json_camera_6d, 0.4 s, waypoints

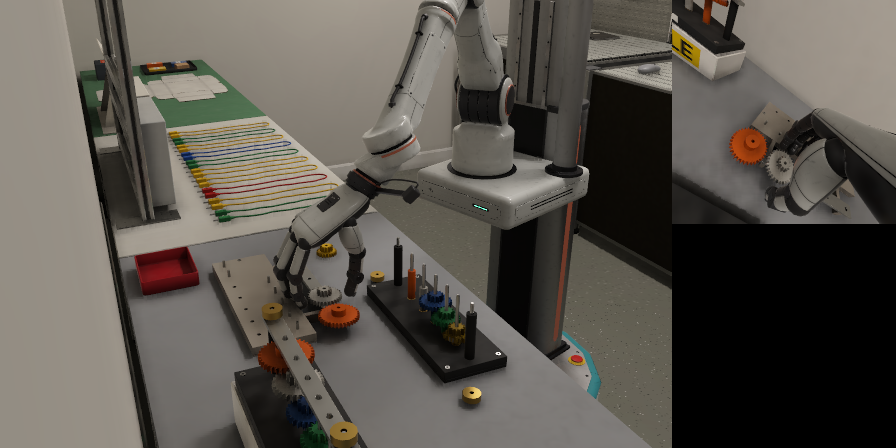R -19 122 1255, 1 92 40, -93 15 -32, 74, tips 21 19 176, 30 114 178, 6 114 178, -18 114 173, -39 118 155. Base. Camera 1452, -3 -92 -40
{"arm": {"position": [-0.019, 0.122, 1.255], "rotation": [0.356, 0.367, -0.859, -0.934, 0.148, -0.324], "gripper": 0.074, "thumb": [0.021, 0.019, 0.176], "index": [0.030, 0.114, 0.178], "middle": [0.006, 0.114, 0.178], "ring": [-0.018, 0.114, 0.173], "little": [-0.039, 0.118, 0.155]}, "base": [0.000, 0.000, 0.000]}

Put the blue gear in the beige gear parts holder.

{"arm": {"position": [-0.018, 0.103, 1.245], "rotation": [0.356, 0.367, -0.859, -0.934, 0.148, -0.324], "gripper": 0.074, "thumb": [0.021, 0.019, 0.177], "index": [0.030, 0.114, 0.178], "middle": [0.006, 0.114, 0.178], "ring": [-0.017, 0.115, 0.173], "little": [-0.039, 0.118, 0.155]}, "base": [0.000, 0.000, 0.000]}
